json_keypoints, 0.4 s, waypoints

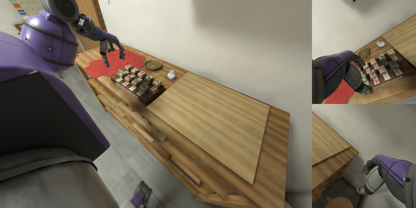R 551 -371 951, 0 0 -100, 99 17 0, 46, tips 15 16 124, 23 77 125, 6 77 125, -10 40 66. L 391 496 993, 0 0 -100, -99 -13 0, 70, tips 15 -4 124, 23 -90 126, 7 -89 125, -10 -40 66. Base. Head 41 50. Camera 165 50 1230, 49 42 -77, 65 -76 0
{"right": {"points": [550.9, -370.9, 1071.3, 518.0, -376.5, 951.4, 583.2, -365.2, 951.2], "thumb": [14.7, 15.8, 124.3], "index": [23.3, 76.7, 125.4], "middle": [6.0, 77.3, 125.4], "ring": [-9.8, 40.1, 65.6]}, "left": {"points": [391.3, 496.2, 1112.6, 346.6, 490.3, 992.6, 435.8, 502.2, 992.6], "thumb": [15.1, -4.4, 124.4], "index": [23.4, -89.5, 125.7], "middle": [6.8, -89.2, 125.3], "ring": [-9.9, -40.4, 65.7]}, "base": [0.0, 0.0, 0.000], "head": [0.714, 0.874]}

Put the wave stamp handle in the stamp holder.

{"done": true}
